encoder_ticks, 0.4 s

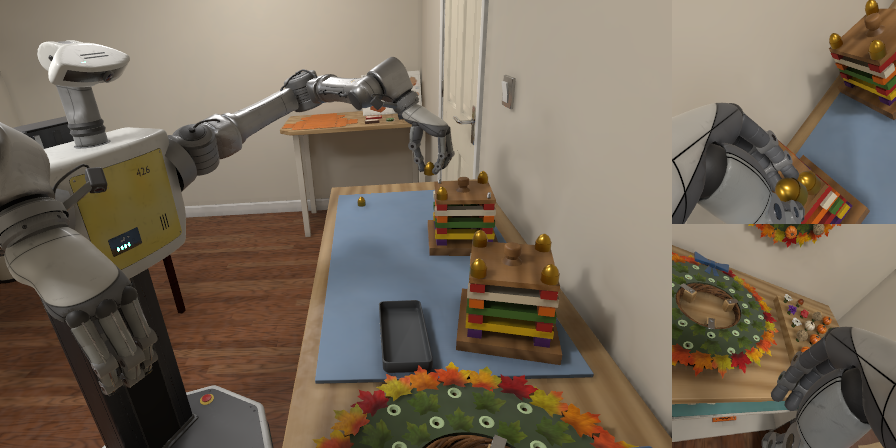R joints 94 95 -71 114 -96 76 -127, 544 -341 260, 0 0 -100, 98 -17 0, 30, tips 15 28 134, 25 73 135, 7 74 135, -11 74 132. L joints 72 94 -60 112 82 -63 41, 634 447 230, -1 -1 -100, -100 2 1, 18, tips 16 -34 134, 25 -68 136, 7 -67 135, -11 -62 132. Torso joints 650. Base. Camera 928 -536 558, -46 79 -42, 88 47 -8
3114,3124,1236,3345,957,2909,607,30,15,28,134,25,73,135,7,74,135,-11,74,132,2862,3112,1364,3326,2979,1330,2516,18,16,-34,134,25,-68,136,7,-67,135,-11,-62,132,650,0,0,2048

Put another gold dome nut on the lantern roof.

3114,3125,1236,3345,958,2909,607,30,15,28,134,25,73,135,7,74,135,-11,74,132,2917,2956,1343,3136,2856,1215,2647,3,16,-48,129,23,-56,132,7,-64,134,-11,-62,132,650,0,0,2048
